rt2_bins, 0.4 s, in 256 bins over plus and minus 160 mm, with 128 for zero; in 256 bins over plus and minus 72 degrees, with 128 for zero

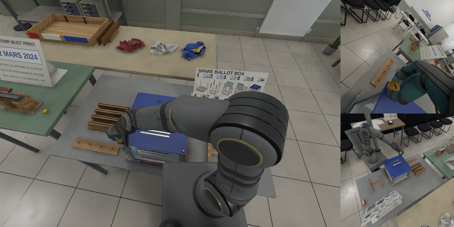R 254 371 263, 0 0 -100, 29 96 0, 20, tips 13 23 104, 19 55 105, 3 56 105. Base. Head 0 56. Camera 10 160 819, 56 0 -83, 0 -100 0

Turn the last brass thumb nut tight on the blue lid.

0 128 128 128 128 128 96 238 128 128 128 128 128 128 128 128 128 128 128 128 128 128
